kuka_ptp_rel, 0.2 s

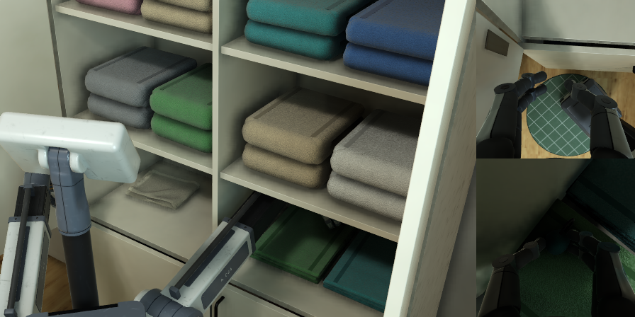R joints 47 104 191 161 84 -45, 449 -719 917, -2 -46 -89, -100 5 0, 31, tips 0 -23 145, 12 25 147, -12 25 145. L joints -7 112 79 13 -94 55, 575 52 947, 26 -26 -93, -71 -71 0, 26, tips 0 22 145, 12 -21 147, -12 -21 147. Torso joints 472. Camera -979 -85 2026, 84 -20 -51, -21 -98 2

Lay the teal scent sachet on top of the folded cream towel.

R: PTP_REL {A1 0.00, A2 0.05, A3 0.0, A4 0.00, A5 0.05, A6 -0.01}
R: GRIP(16.0)
R: SET_middle({middle_x 0.0, middle_y 0.9, middle_z 0.4})
